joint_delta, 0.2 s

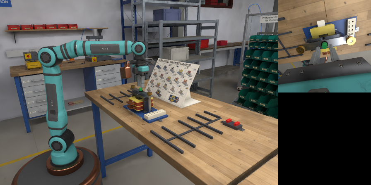R joints 54 -2 93 0 89 139, 402 -462 169, 0 0 -100, -22 -97 -1, 30. Base. Camera -443 -1233 495, 70 65 -31, 67 -74 -3

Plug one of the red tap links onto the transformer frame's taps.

R500503469500528500500 B500500500
